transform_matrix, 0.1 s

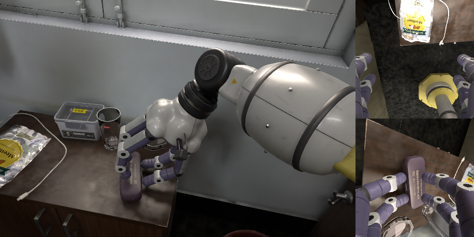R 853 -233 46, -7 53 -85, -11 84 53, 36, tips 29 -32 232, 29 29 231, -29 29 231, -29 -29 231. L 769 194 278, 0 0 -100, -21 -98 0, 202, tips 29 117 235, 29 -117 235, -29 -117 235, -29 117 235. Camera 409 -320 575, 78 -1 -62, 4 -100 7
right matrix: -0.991 -0.114 -0.071 0.853 -0.134 0.839 0.527 -0.233 0.000 0.532 -0.847 0.046; gripper: 0.036; thumb: 0.029 -0.032 0.232; index: 0.029 0.029 0.231; middle: -0.029 0.029 0.231; ring: -0.029 -0.029 0.231
left matrix: 0.979 -0.206 0.000 0.769 -0.206 -0.979 0.000 0.194 0.000 0.000 -1.000 0.278; gripper: 0.202; thumb: 0.029 0.117 0.235; index: 0.029 -0.117 0.235; middle: -0.029 -0.117 0.235; ring: -0.029 0.117 0.235

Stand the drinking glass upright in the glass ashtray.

right matrix: -0.991 -0.114 -0.071 0.853 -0.134 0.840 0.526 -0.232 0.000 0.531 -0.848 0.046; gripper: 0.053; thumb: 0.029 -0.040 0.235; index: 0.029 0.040 0.235; middle: -0.029 0.040 0.235; ring: -0.029 -0.040 0.235
